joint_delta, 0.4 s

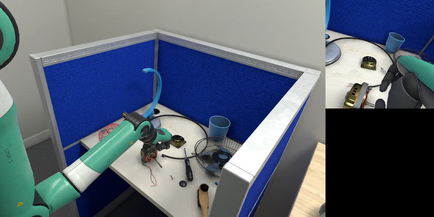R joints -43 -9 116 1 -68 18, 401 349 93, -10 18 -98, 88 48 0, 8, tips 24 37 132, 27 77 135, 9 55 92. Camera 340 -354 751, 10 84 -53, 100 -8 6

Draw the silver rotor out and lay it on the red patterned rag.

R497499484494517508497t500502500i500499500m501500501
